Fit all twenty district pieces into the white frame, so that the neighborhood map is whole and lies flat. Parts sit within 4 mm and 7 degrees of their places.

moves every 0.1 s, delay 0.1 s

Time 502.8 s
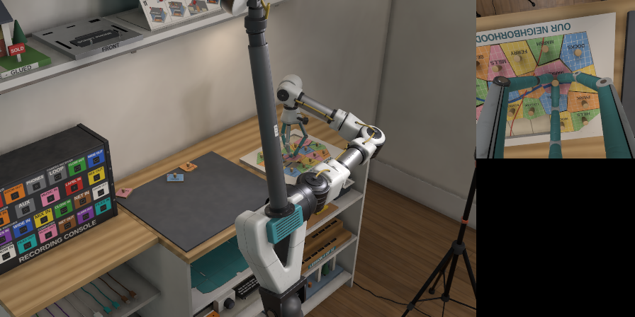C532 R558820763506599491401504486008t500489698i509505698m490505698e621777714

R501505497500499501500
R501511497500498502500
R501515497
R501514498
R500509498i491497497m508496498
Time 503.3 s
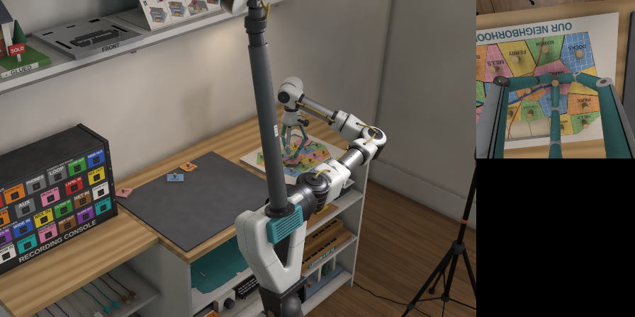C532 R558823763505599491401503484008t500489698i509505698m490505698e622778713

hold
R498500500
R497499501
R497499501
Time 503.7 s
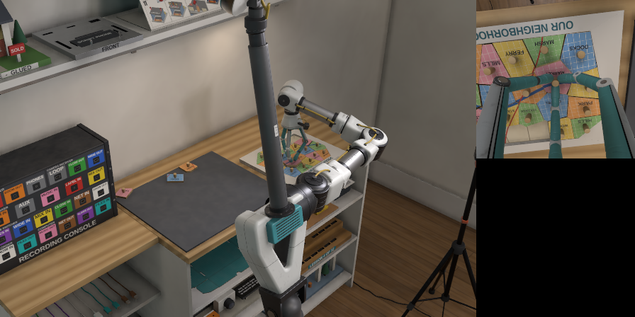C532 R558826763504599491401503484008t500489698i508505698m490505699e623778712

R498500500
R500501499
R500503499
R501503497503500501500
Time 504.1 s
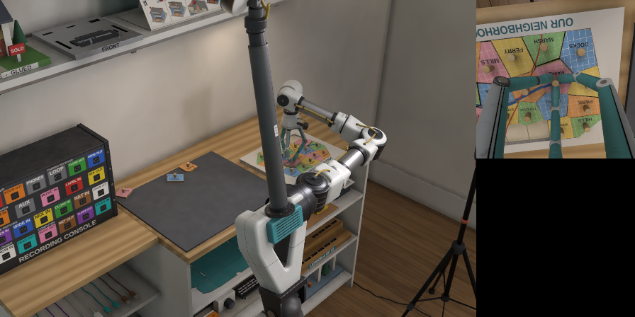C532 R557826763504599491401503484008t500489698i508505698m490506699e622778713

R501502496505500503500
R502501495507500504500
R502501495508500504500
hold
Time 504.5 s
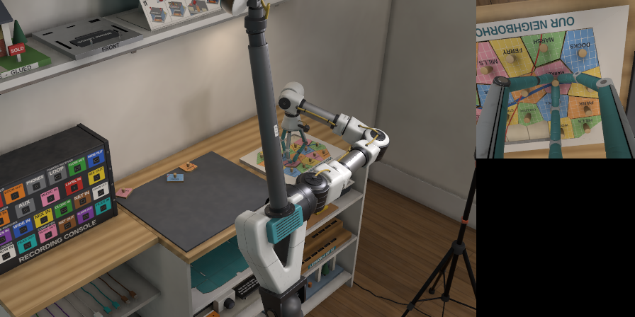C532 R557827763502600495401501484008t500489698i508505698m490505699e625778711

R501499497
hold
hold
hold
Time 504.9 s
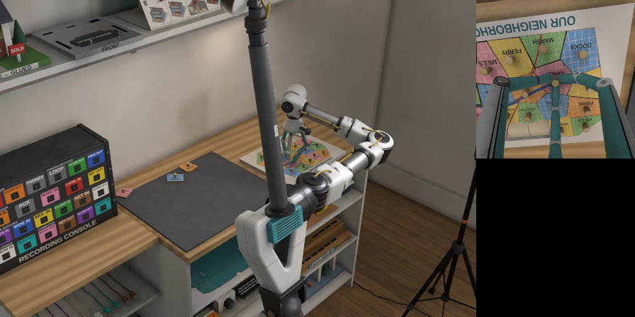C532 R557828763500600500401500484008t500489698i508505698m490505699e628779708

Rt500505499i492495497m509495496
R500499498t500504499i494496497m507496497
Rt500501499i498499499m502499499
R500500498t500500499i500501500m499500500
Rt500499500i501501500m499501500
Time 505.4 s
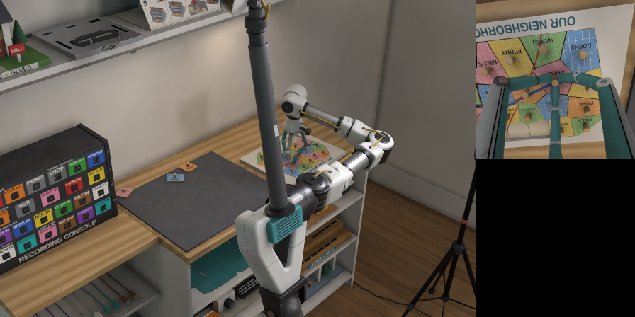C532 R558828763500600500401500484009t500489698i509505698m490505699e628779708

R500499499t500498500i501501500m498501500
R500496499t500497500i502502500m498501500
R500493499t500494500i506504500m494503500
R498486498t500492501i509505500m492505500
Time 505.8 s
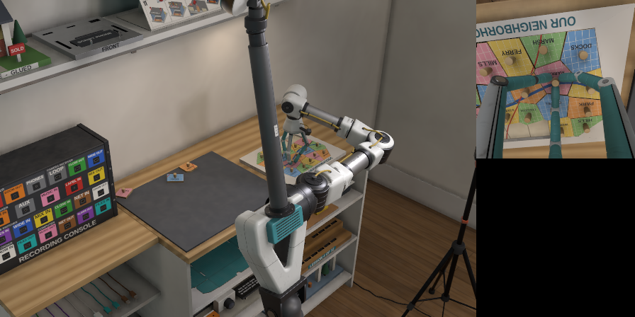C532 R558828763500600500401500484015t500486698i511507699m487507699e628779708

R494480497501501500500t500493501
R483476495501502500500i504502501
R470475492500503500500t500498501
R451479488500505500500i501500501
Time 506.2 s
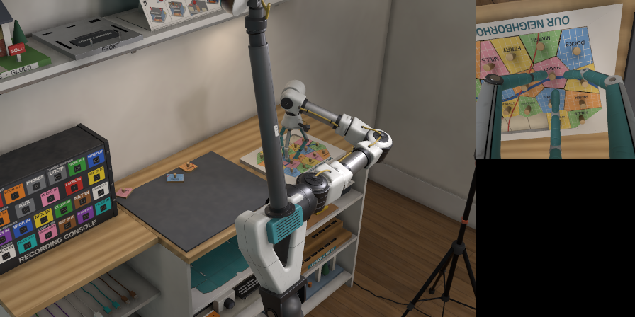C532 R555822762500600500401500485033t500478699i519512699m480511699e626778710

R436484485500506500500
R424488482500507500500
R418490480500508500500e447484533
R416492479500508500500e443481530
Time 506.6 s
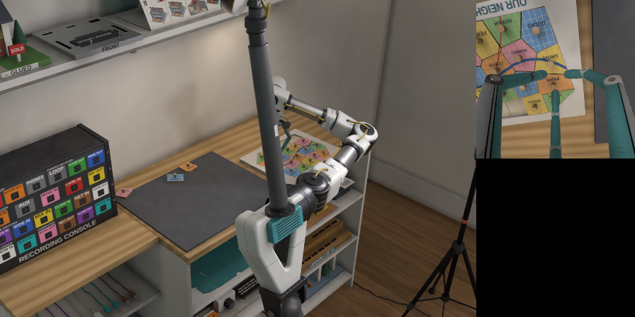C532 R535817758500600500400500492034t500477700i520512700m480512699e615776718

R415493479500508501500
R415495479500508501500
R415498480500509501500
R415499480500509500500e429489518
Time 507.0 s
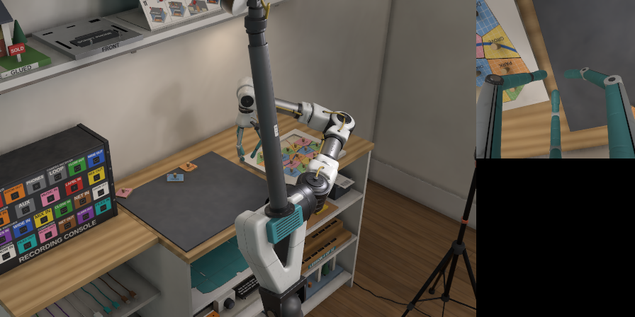C532 R508816752500600500400500501034t500477700i520512700m480512699e595770728

R415499479500508501500e429487513
R415499479501508501500
R415500479501508501500
R415502479501508501500
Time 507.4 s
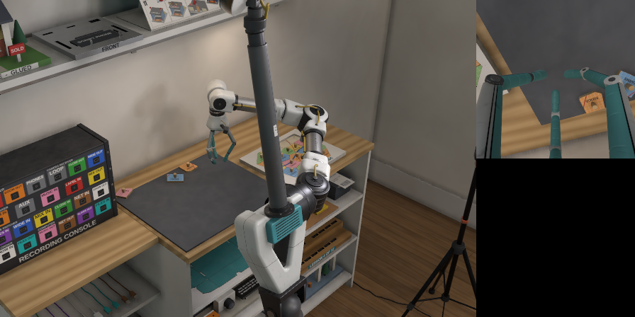C532 R480816746500600500401500510034t500477700i520512700m480512699e572766733

R416503480500508501500
R421503481500508501500e427495490
R430504482500507501500
R447504486501505501500
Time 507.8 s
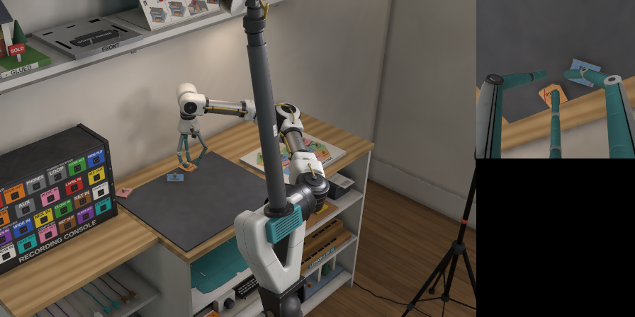C532 R454817740500600499402500519034t500477700i520512700m480512699e546764732

R463504490501504501500
R479503494
hold
hold
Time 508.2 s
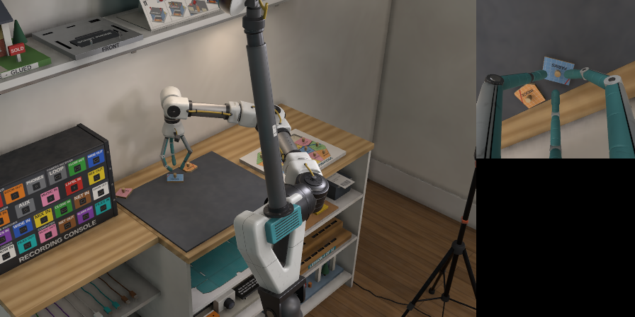C532 R442819737500600500403500523034t500477700i520512700m480512699e533763728

hold
hold
R500510498t500506500i495497500m504498501
R500521498t500512500i490494500m509495501
R500526498t500512500i489494500m510494500
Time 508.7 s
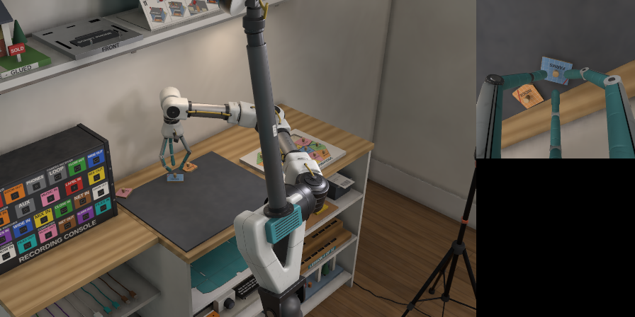C532 R441819737499600500403499523031t500478700i519511700m480511699e532763728

R500523499t500506500i495497500m506497500
R500514498i498499499m502499499
R501507498t500506498i493496497m507496497
Ri491495497m508495497
